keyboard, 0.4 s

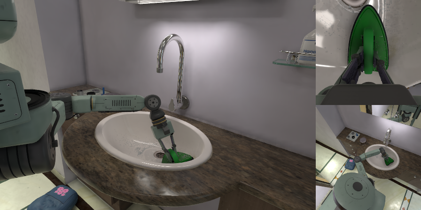R 79 505 710, 38 89 -25, 90 -30 31, 19. Base. Camera 1269, 1 36 93, 100 -4 0

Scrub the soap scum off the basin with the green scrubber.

> d11 f7 s7 e1 x18
